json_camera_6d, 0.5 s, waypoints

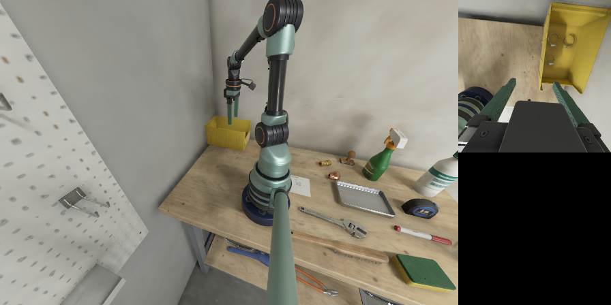R 19 -168 743, 0 79 61, 34 -57 75, 80. Camera 521, 0 -80 -60
{"arm": {"position": [0.019, -0.168, 0.743], "rotation": [-0.941, -0.206, 0.267, 0.337, -0.571, 0.748], "gripper": 0.080}}

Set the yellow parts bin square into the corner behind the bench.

{"arm": {"position": [0.020, -0.169, 0.743], "rotation": [-0.940, -0.203, 0.273, 0.341, -0.564, 0.752], "gripper": 0.080}}
